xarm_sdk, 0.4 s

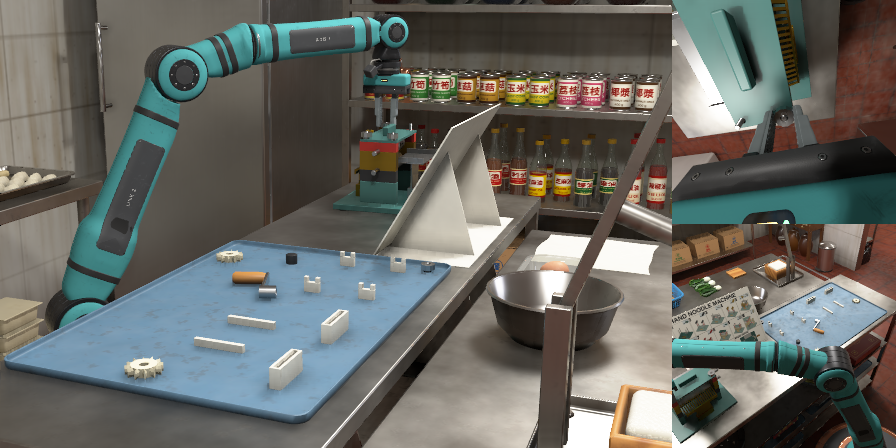R 524 637 190, 0 0 -100, -99 -14 0, 26. Base. Camera 1422 -1436 495, -43 87 -25, 89 45 0
arm.set_servo_cartesian([524.3, 637.1, 189.5, 179.9, -0.2, -82.2])
arm.set_gripper_position(198)
base.move(0.0, 0.0, 0.0)

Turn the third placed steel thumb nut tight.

arm.set_servo_cartesian([524.5, 638.7, 189.9, 180.0, 0.1, -143.3])
arm.set_gripper_position(2)
base.move(0.1, -0.1, 0.0)
